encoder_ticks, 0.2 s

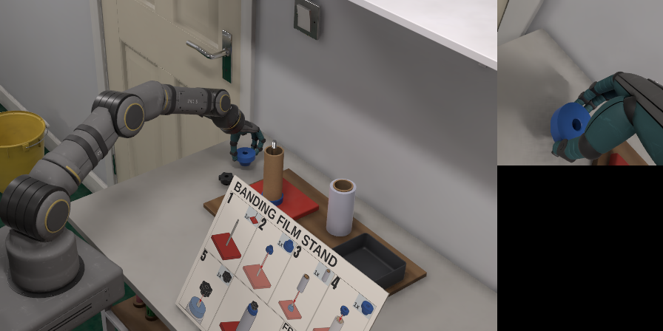R joints -13 66 -11 51 -5 29 25, 707 70 895, 0 0 -100, 99 -17 0, 45, tips 13 7 104, 17 64 105, 3 65 105. Torso joints 589. Camera -574 -1113 2050, 61 56 -57, 68 -73 2
1899,2797,1918,2624,1997,2381,2328,45,13,7,104,17,64,105,3,65,105,589

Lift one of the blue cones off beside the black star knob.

1898,2818,1915,2621,1996,2361,2334,30,14,24,102,17,53,103,3,58,103,589
